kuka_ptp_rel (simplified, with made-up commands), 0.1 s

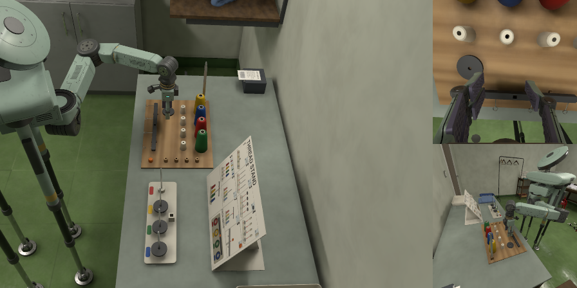R joints -65 99 80 112 77 96 149, 668 62 895, -1 0 -100, -30 -95 0, 64. Torso joints 614. Base. Camera 230 -1210 2187, 33 58 -74, 91 -41 8

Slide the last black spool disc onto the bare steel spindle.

PTP_REL {A1 -0.72, A2 -0.57, A3 0.67, A4 -1.75, A5 0.96, A6 -0.12, A7 2.62}
